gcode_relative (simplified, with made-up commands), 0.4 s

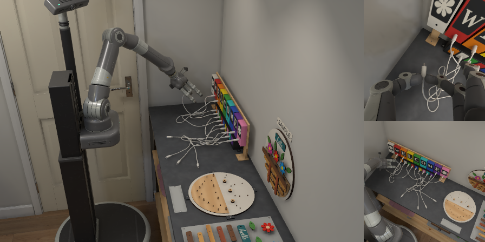R 613 403 992, 53 18 -83, 45 -89 10, 4, tips 0 -16 159, 30 96 176, 0 11 161, -30 94 177. Base. Camera 215 -1890 2144, 13 85 -50, 99 -16 -1

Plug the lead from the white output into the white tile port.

G91 G1 X53.6 Y30.0 Z-2.0 A-0.1 B-0.2 C-19.6 S0.0
M100 (thumb) 0.0 1.1 0.0
M100 (middle) 0.0 0.1 1.0
